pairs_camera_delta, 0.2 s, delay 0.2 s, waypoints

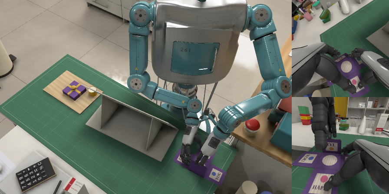R 225 263 1250, 37 89 26, -72 45 -53, 96, tips 17 -12 123, 21 104 125, 4 106 125. L 244 227 1174, -3 37 93, 47 -82 34, 96, tips 15 12 123, 21 -106 124, 4 -101 125. Base. Camera 1916, -1 -62 -78

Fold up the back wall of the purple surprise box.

R: position x=-2 y=+3 z=+2 rotation rx=-0.3 ry=-0.8 rz=+1.1 thumb thumb_x=-7 thumb_y=+4 thumb_z=+1 index index_x=+0 index_y=+3 index_z=-1 middle middle_x=+0 middle_y=+0 middle_z=+0 | L: position x=+15 y=+8 z=+49 rotation rx=+0.8 ry=+1.1 rz=+1.0 thumb thumb_x=+0 thumb_y=+0 thumb_z=+0 middle middle_x=-1 middle_y=-3 middle_z=+1 | base forward=-1 left=+0 turn_left=+0.0
